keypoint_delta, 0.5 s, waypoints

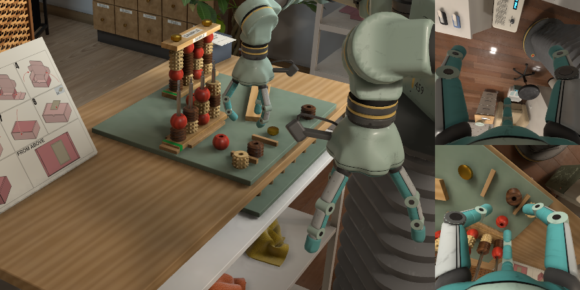R 102 711 1462, 1 100 1, -48 1 -88, 60, tips 0 -38 146, 33 19 146, -33 19 146. L 199 517 759, 0 100 0, -19 0 98, 142, tips 0 82 147, 71 -41 147, -71 -41 147. Base. Camera 826, 2 48 88, 100 -3 0

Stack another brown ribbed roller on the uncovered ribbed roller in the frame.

R516547486506500498491498497t500500500i500500500m500500500 L500499500 B500500500
